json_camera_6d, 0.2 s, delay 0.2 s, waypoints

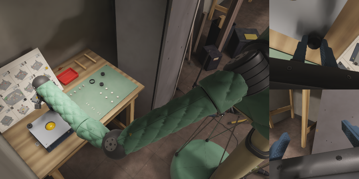R 513 122 1576, -98 -6 20, 12 -94 32, 110. L -459 104 1241, -3 62 78, -88 -39 27, 27. Base. Camera 1983, 3 -63 -78
{"right": {"position": [0.513, 0.122, 1.576], "rotation": [-0.167, -0.336, -0.927, 0.121, -0.940, 0.319], "gripper": 0.110}, "left": {"position": [-0.459, 0.104, 1.241], "rotation": [-0.470, 0.679, -0.564, -0.882, -0.386, 0.271], "gripper": 0.027}, "base": [0.000, 0.000, 0.000]}

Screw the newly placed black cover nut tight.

{"right": {"position": [0.513, 0.122, 1.576], "rotation": [-0.162, -0.329, -0.930, 0.114, -0.943, 0.313], "gripper": 0.110}, "left": {"position": [-0.460, 0.105, 1.239], "rotation": [-0.975, 0.150, -0.162, -0.219, -0.763, 0.608], "gripper": 0.000}, "base": [0.000, 0.000, 0.000]}
